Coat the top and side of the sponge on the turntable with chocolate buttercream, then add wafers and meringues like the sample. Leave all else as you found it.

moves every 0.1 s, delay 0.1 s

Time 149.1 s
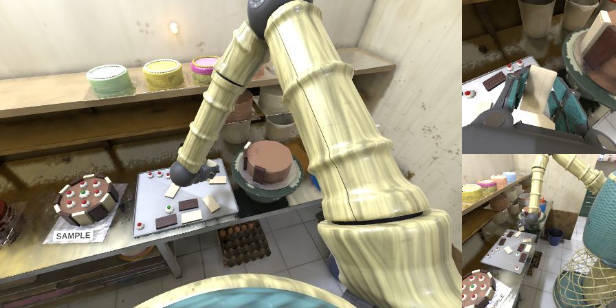C543 R476657392524565572587518454046e521516360

R517493493511513490500
R518493493511513489500
R519494493510513488500
R519496493510512487500
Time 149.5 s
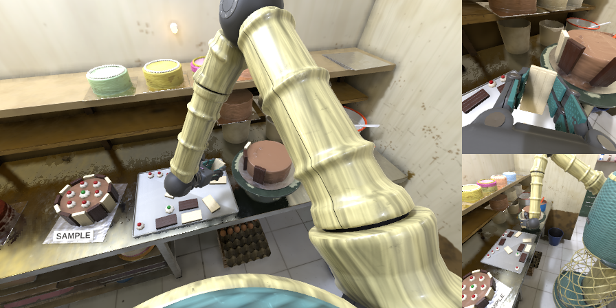C543 R484654389546548575579516441046e508518357

R518497494509512487500
R518497494508512486500
R519497493508512486500
R519498494507512485500
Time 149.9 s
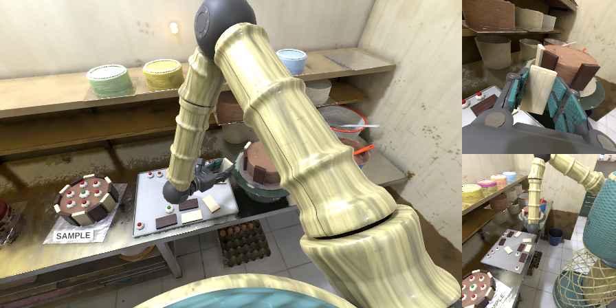C543 R492652387566527570570511430046e496525355

R518499495506511485500
R518500495506510485500
R517500495505509486500
R514500496504508488500
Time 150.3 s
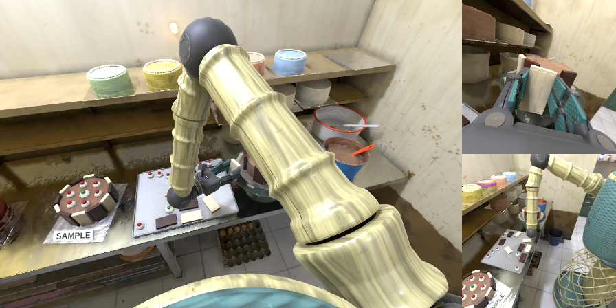C543 R501652385580504560560505420046e488534355

R509500497502506492500
R505500498501503495500
hold
hold
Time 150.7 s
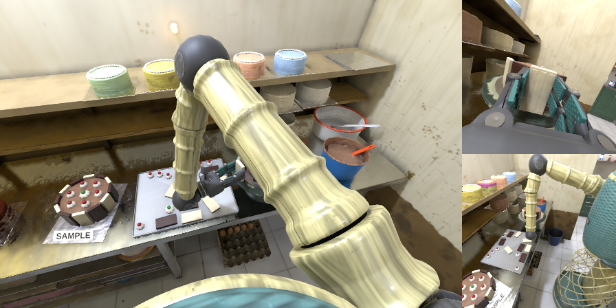C543 R505652384584491553553501415046e485541356

R500500500
hold
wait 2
R505501503
R511503507e508504506
